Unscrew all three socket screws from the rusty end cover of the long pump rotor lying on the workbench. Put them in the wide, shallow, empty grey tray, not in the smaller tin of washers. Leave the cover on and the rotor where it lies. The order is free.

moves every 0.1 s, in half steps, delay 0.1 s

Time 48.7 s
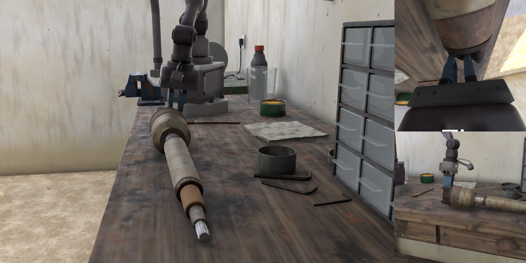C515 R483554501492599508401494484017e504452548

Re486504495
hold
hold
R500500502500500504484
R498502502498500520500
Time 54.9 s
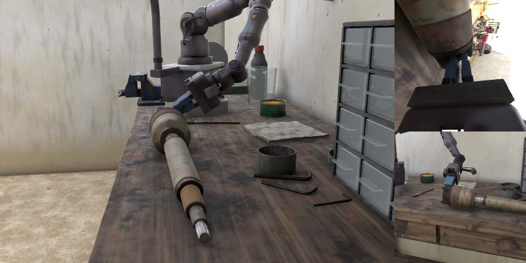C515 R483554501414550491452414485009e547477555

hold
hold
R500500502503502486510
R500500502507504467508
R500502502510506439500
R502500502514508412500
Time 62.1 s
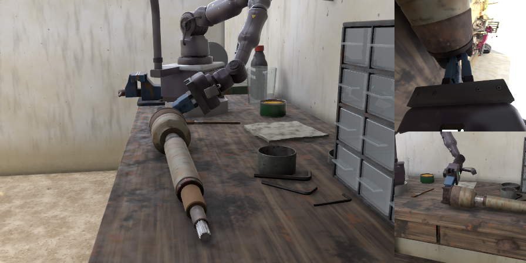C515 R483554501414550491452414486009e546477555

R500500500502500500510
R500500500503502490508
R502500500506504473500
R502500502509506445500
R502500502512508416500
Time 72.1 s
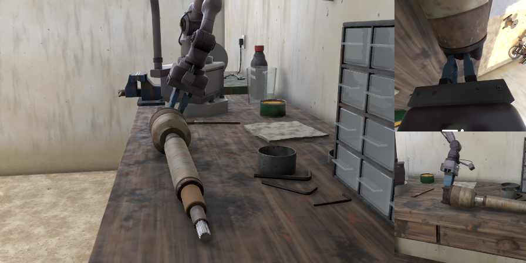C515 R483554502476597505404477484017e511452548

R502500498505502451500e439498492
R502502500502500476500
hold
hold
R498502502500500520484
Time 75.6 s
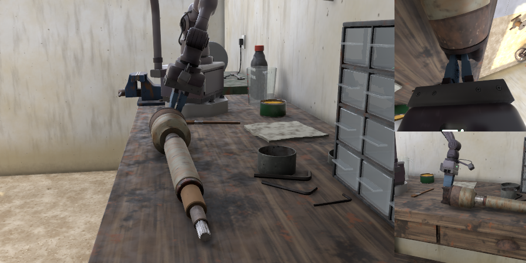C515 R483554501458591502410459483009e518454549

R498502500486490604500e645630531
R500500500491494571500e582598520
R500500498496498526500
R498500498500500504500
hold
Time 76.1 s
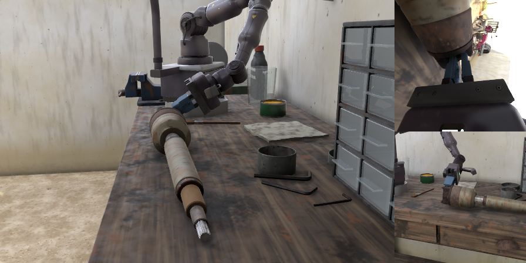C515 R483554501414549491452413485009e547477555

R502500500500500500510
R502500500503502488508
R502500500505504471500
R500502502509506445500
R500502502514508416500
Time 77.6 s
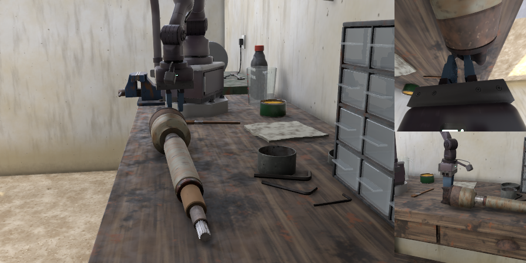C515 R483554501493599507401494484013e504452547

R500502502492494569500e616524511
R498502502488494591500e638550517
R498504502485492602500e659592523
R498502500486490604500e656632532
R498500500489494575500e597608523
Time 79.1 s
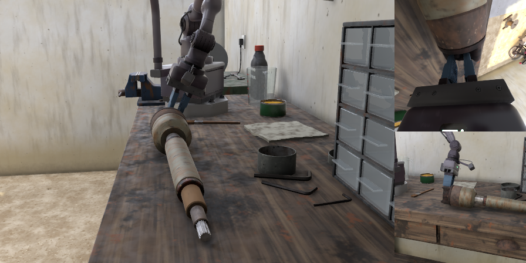C515 R483554502468595504406469483017e518454549

R502500498505504451500e439498492
R502502500502500476500e473502494
hold
R500500500500500500500
R498500500
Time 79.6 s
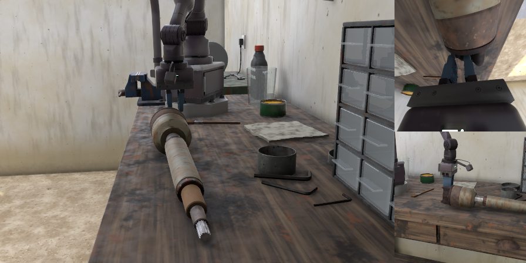C515 R483554501498600508401500484017e502452547

R498500500500500504483
R498502502498500520500
R498502502496498541500
R500504504492494569500e610524512
R496504502488492591500e638550517
R498506502487492602500e659594523
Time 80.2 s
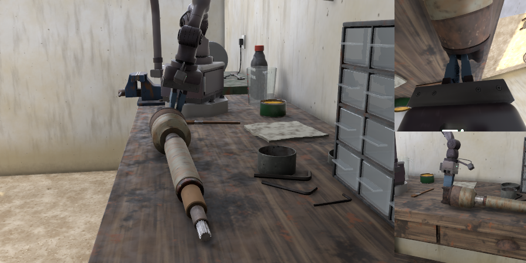C515 R483554501459591502410460483009e525457550

R498504502486492604500e655634530
R500502502491494573500e597608523
R498500500497498530500e531546507
hold
hold
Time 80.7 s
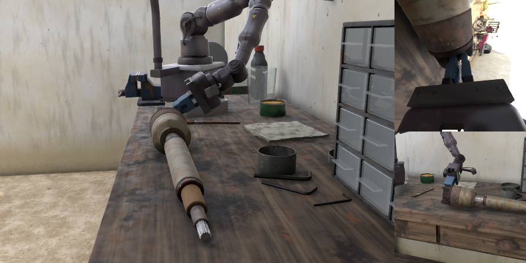C515 R483554501414550490452414486009e547477555

R500502502505502486510
R502502502507504467508
R500502502510506439500
R502500502514508412500e351384472
R502496500513510402500e335408479
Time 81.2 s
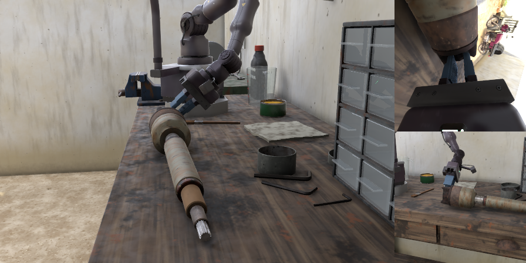C515 R483554502436577498425437483017e527458550

R500496498511508407500e354448485
R500498496509504429500e395480490
R502500496506502453500e439500490
R502502500504502476500e473504494
hold
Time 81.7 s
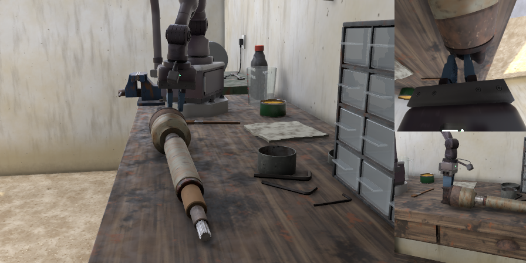C515 R483553501495600508401496484017e503452547

hold
R498502500500500500500
hold
R500502500499500510483
R500502502497498530500
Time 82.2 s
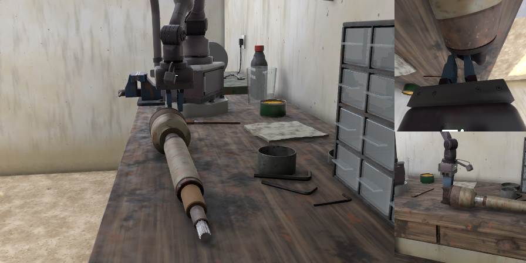C515 R483554501498600508401500485017e502452547

R500502502493494555500e595514509
R496502502490492581500e628536514
R498504502487492598500e651570520
R498504502486492604500e663618529
R498502502488492591500e629628528
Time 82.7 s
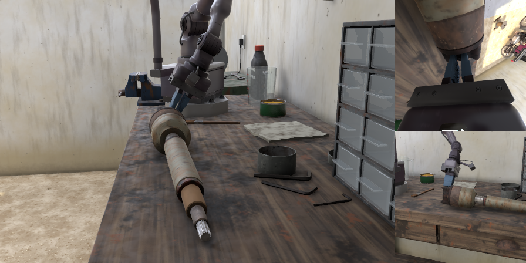C515 R483554501434575496426435484009e539468553

R498500500495494553500e560578515
R498500500
hold
hold
R500500500503502486510
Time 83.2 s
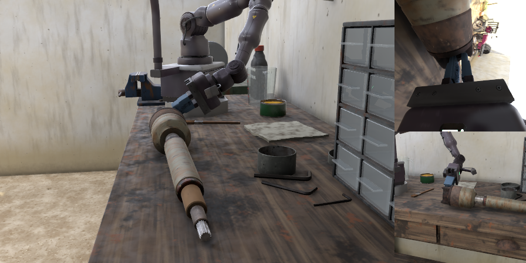C515 R483554501414550490452414485009e547477555

R500500502507504467508
R500502502512506439500
R502500502514508412500e351384472
R502496500513510404500e337406479
R500498498513508406500e352448486
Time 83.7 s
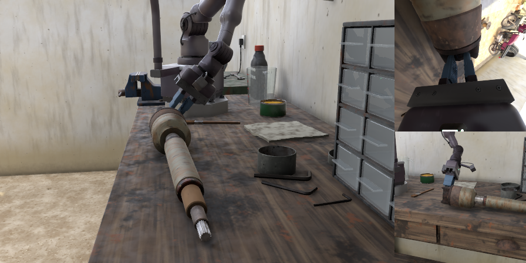C515 R483554502451587501414452483017e518454549

R500500496509506427500e394480488
R502500498505504451500e439498492
R502502500502502476500e473502494
hold
hold
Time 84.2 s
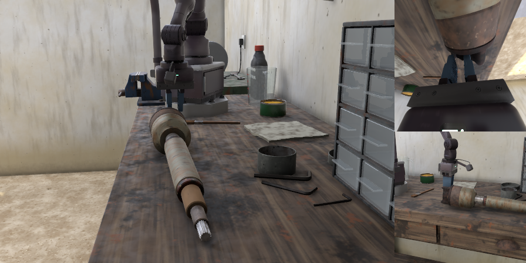C515 R483554501498600508401499485017e502452547

hold
hold
hold
R498502502502500500500
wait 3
R500504504498498520483
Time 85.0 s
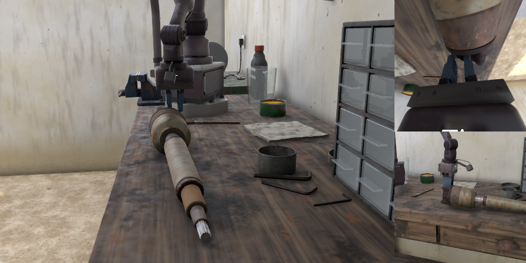C515 R483554501498600508401499485017e502452547

R498504504496496543500
R500504504492494569500e614524511
R496504504488492591500e640552517
R498506504487492602500e661596523
R496502502488492604500e649630528
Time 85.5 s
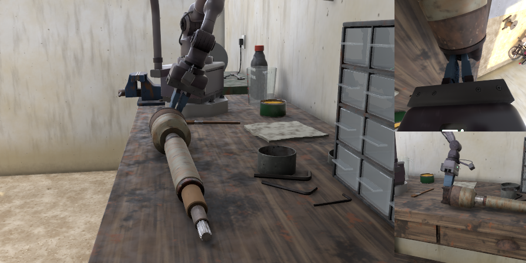C515 R483554501442582498420443483009e535464552

R500500502491494573500e588602520
R500500502497498530500e527544506
R498500500e502508498
R498500500502500502500e498500498
hold
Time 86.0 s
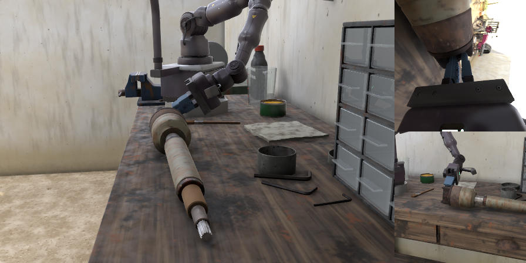C515 R483554501414550491452414486009e547477555

hold
hold
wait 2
R500500500
hold
hold
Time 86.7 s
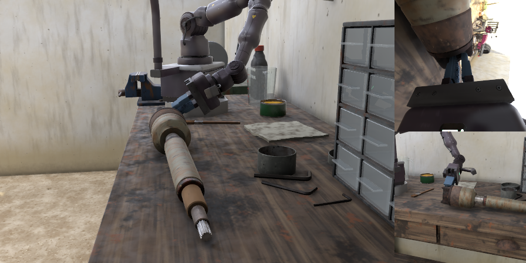C515 R483554501414549490452413486009e547477555

R500500500505502486510
R502500500507504465508
R500500502510506437500
R500500502514508414500e353388474
R502498500515510404500e340412481
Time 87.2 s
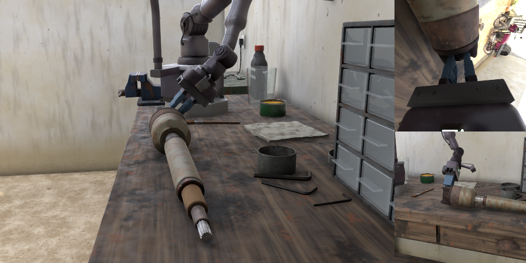C515 R483554502443582499419444483017e526458550

R500498500513508406500e354448487
R500498498509506427500e395480490
R502500496505504451500e439498492
R502502500502500476500
hold
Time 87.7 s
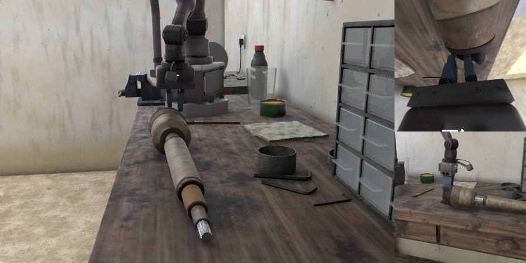C515 R483554501497600508401499485017e503452547

hold
hold
R498502500498498520483
R498502500496498543500
R500502502492496569500e616524511
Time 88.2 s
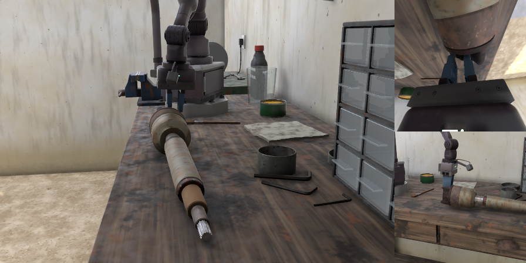C515 R483554501488599507402489484010e504452548

R498502502488492591500e642550517
R498504502485490602500e661592523
R498502500486492604500e653632530
R500500500489494575500e597608523
R500500500497496532500
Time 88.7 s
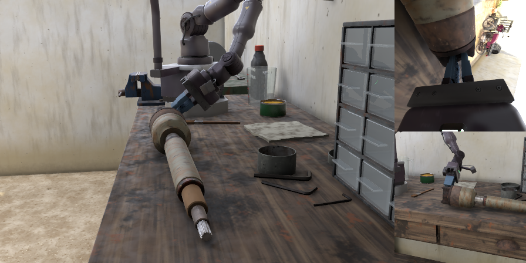C515 R483554501417555492446417485009e543471554

R498498498501500506500
hold
R500500500502500500510
R500500500503502490508
R502500500504504476500
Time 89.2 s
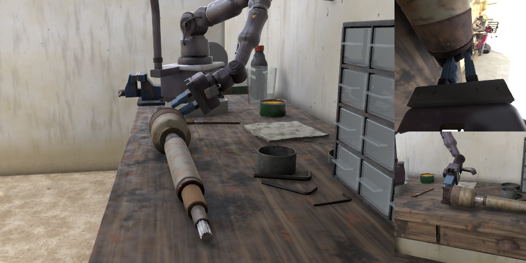C515 R483554501414551491451414485019e547477555

R502500502509506447500
R500500502512508418500
R500498500513508404500e339400479
R500498500513508404500e348438486
R502498498511506421500e382472489
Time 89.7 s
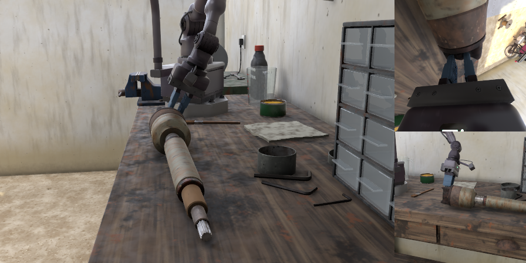C515 R483554502471596505405472483017e512452549

R502500498507504443500e427496491
R502502500503502470500e465504493
R500502500501500490500
hold
R498502500500500500500
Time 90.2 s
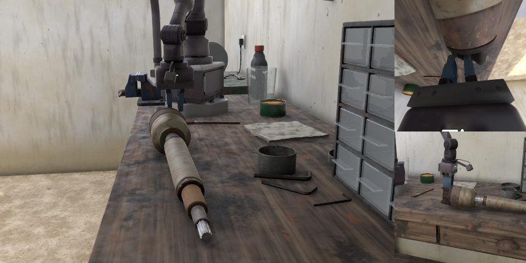C515 R483554501498600508401499485017e502452547

hold
hold
R500502502498498520483
R500502502496496543500
R500502502492494569500e616524511
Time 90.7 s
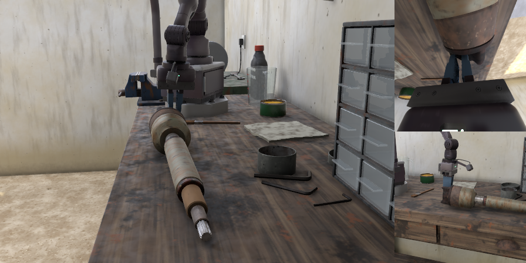C515 R483554501483598506403484483009e510453548

R496502502488492591500e640550517
R500504502485492602500e659592523
R498502502486492604500e653632530
R500500500491492573500e595608523
R500500500497496530500
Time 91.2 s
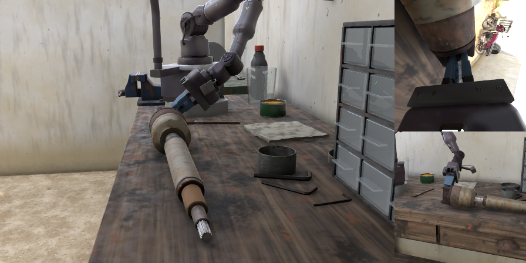C515 R483554501415552491450415485009e546476555

hold
hold
R500500500505502486510
R500500500507504467508
R500500502510506439500
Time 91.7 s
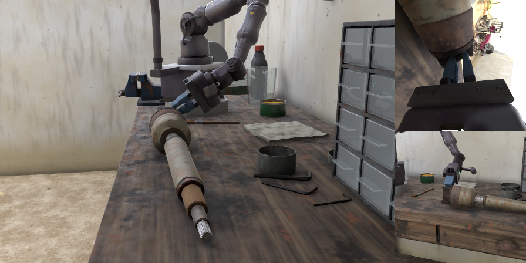C515 R483554501420560493442420484017e542471553

R502500502514508412500e351384472
R502498500515510402500e335408479
R500498498513508406500e352448486
R500498498509506427500e395480490
R502500498506504453500e439498492
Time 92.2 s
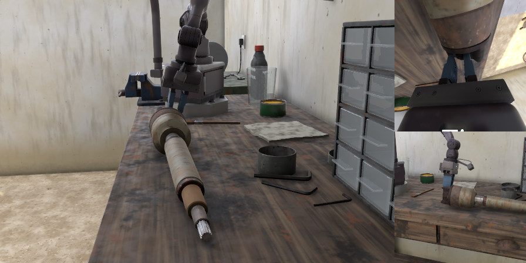C515 R483554502482598506403484484017e510452548

R502502500502502476500e473504494
R500502500e492502497
hold
hold
R500502500498498520483
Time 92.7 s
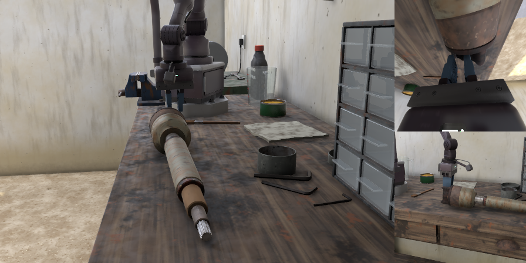C515 R483554501499600508401500485017e502452547

R498502502496496545500
R498502502493494571500e614524511
R498502502488492591500e638550517
R500504502487490600500e659592523
R498502502486490604500e654632532
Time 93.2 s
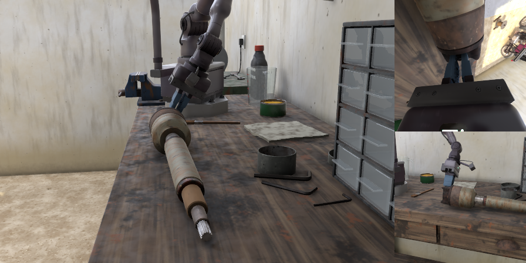C515 R483554501442582499420443483009e525457550

R498500500489492575500e597608525
R500500500497498530500
hold
R500500500
R500500500502500500510
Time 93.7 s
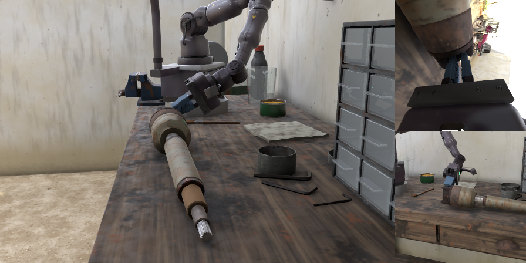C515 R483554501414550491452414486009e547477555

R500500500503500490508
R500500500506502475500
R500500502509506449500
R502500502512508418500
R502498500513510404500e337398477
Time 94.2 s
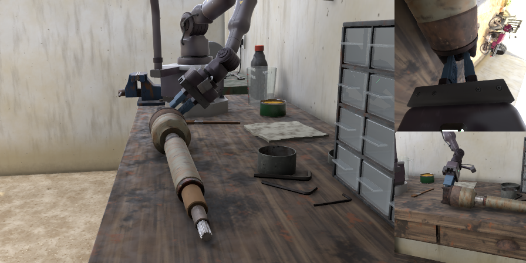C515 R483554502439579498422440483017e529460550

R500498500513508404500e348438484
R500498498511506421500e382472489
R502500498507504443500e425494491
R502502498503502470500e463504493
R500502500501500490500e488504497
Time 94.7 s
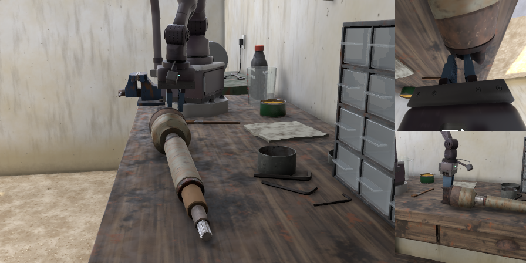C515 R483554501497600508401498485017e502452547

Re500502498
hold
R500500500500500500483
R500502500499498514500
R500502500497498534500
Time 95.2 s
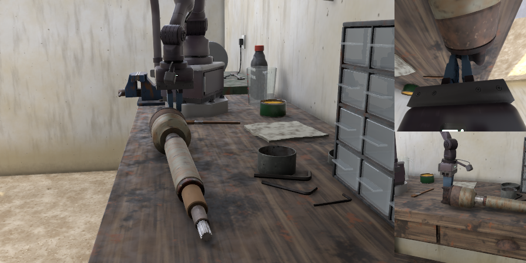C515 R483554501497600508401498485009e502452547

R498504502492496561500e601518511
R496504502488492585500e632542516
R498504502487492600500e655580520
R498504502488492604500e661628529
R498502500490492585500e617624527
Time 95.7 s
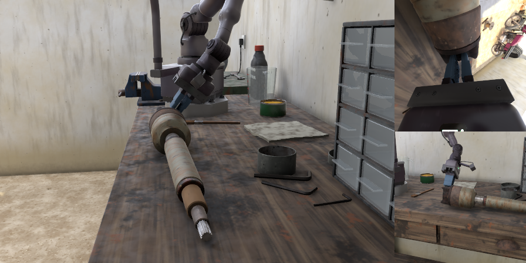C515 R483554501431573496429432484009e532461551

R500500500494496545500e547566512
hold
hold
R500500500505502486510
R500500500507504465508
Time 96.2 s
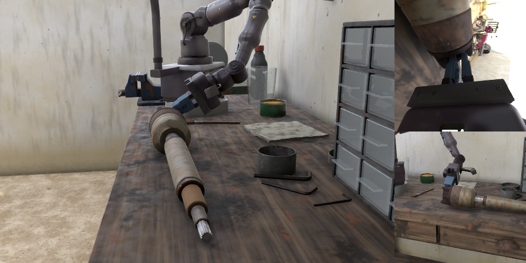C515 R483554501416553491448416485019e545475555

R500502502510506437500
R502500502514508414500e355386473
R502498500513510404500e339410479
R500498500513508406500e354448485
R500498498509504427500e395480490
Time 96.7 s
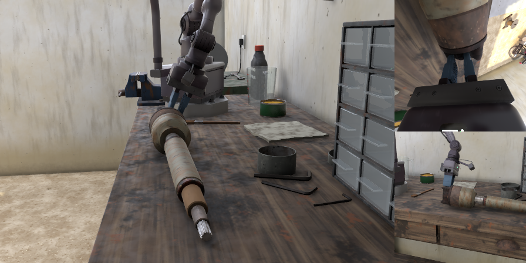C515 R483554502468595504406469483017e518454549

R502500496505504451500e439498492
R502502500504502476500e473504494
hold
R500502500
hold
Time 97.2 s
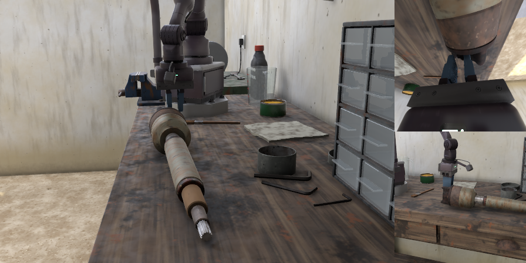C515 R483554501499600508401500485017e502452547

R498502500498500504483
R498502500498498520500
R500502502496496543500
R498504504491494571500e616524513
R498504504487492594500e642554519
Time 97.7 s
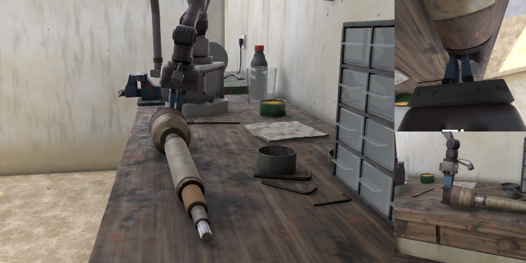C515 R483554501475597505404476483009e511453548

R498504504488492604500e663600525
R498502502488492604500e651638530
R498500500491494571500e588604522
R498500500497498528500
hold
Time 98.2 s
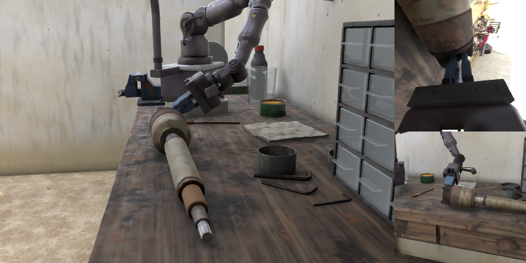C515 R483554501414550490452414486009e547477555

hold
R500500502505502486510
R502500502507504465508
R502502502510506437500
R502500502514508414500e351384472
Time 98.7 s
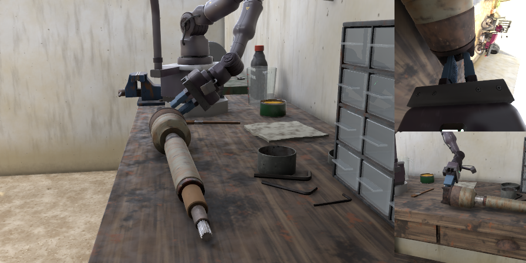C515 R483554502424565494437424483017e543471554

R500498500515510404500e337408477
R500498498513508406500e352448486
R500498496507506427500e395480490
R500500498505504451500e439498492
R502502500504500476500e473504494
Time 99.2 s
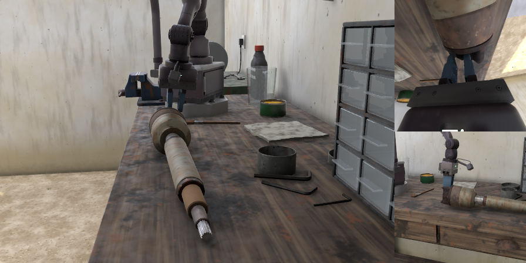C515 R483553501491599507401493485017e506452548

hold
hold
hold
R498502502498500520483
R498502502494498543500
R500502502491494571500e616524513
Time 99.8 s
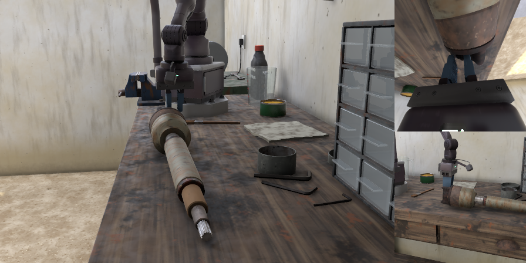C515 R483554502488599507402489484010e511453548

R498502502489492595500e644554519
R498504502486490606500e665600525
R498500500486490604500e647632530
R500500500490494569500e584598520
R500500498496498526500e523538506
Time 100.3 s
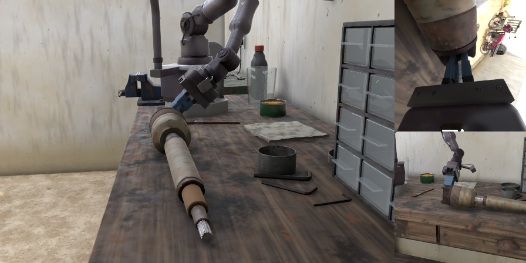C515 R483554502420559493442420484009e543472554

hold
hold
R502500500505500486510
R502500500507502467508
R500500502510508439500
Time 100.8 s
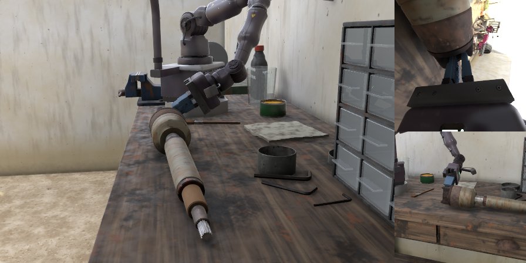C515 R483554501416553491448416485014e545475554

R500500502514510412500e351386472
R502498500515508402500e335408479
R500498498513508406500e352448486
R500498496509506427500e395480490
R502500496504502451500e437498492
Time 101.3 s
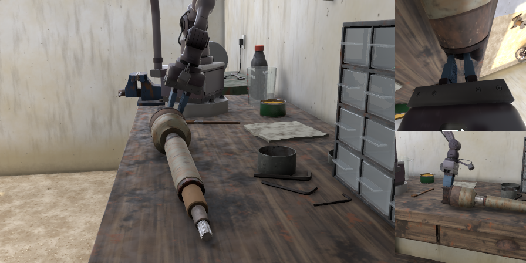C515 R483554502475597506404477484017e510452548

R502502500502500476500e471502495
hold
hold
hold
R498502502498500520483
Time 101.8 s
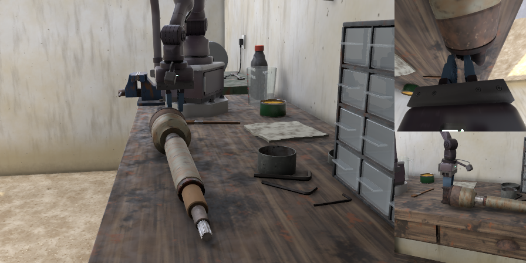C515 R483554501498600508401499484017e502452547

R498502502496498543500
R500502502492494569500e614524511
R498502500488492591500e640550517
R498504500485490602500e661592523
R498502500486490604500e653632530
